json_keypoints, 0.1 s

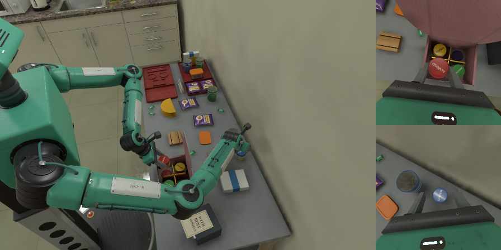R 830 -152 97, 55 25 -80, 42 -91 1, 70. L 434 -70 135, 49 -11 -86, -25 -97 -2, 50. Base. Camera 308 -707 1045, 27 63 -73, 90 -44 -5
{"right": {"points": [765.0, -182.3, 193.4, 811.4, -111.5, 97.2, 849.5, -192.8, 97.6]}, "left": {"points": [375.0, -56.8, 238.8, 425.3, -103.6, 134.3, 443.0, -35.4, 136.0]}, "base": [0.0, 0.0, 0.000]}

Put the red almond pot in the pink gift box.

{"right": {"points": [764.9, -181.9, 193.9, 811.3, -111.2, 97.7, 849.4, -192.4, 98.2]}, "left": {"points": [375.2, -56.9, 233.1, 426.3, -101.4, 128.5, 442.5, -36.7, 130.2]}, "base": [0.0, 0.2, 0.000]}
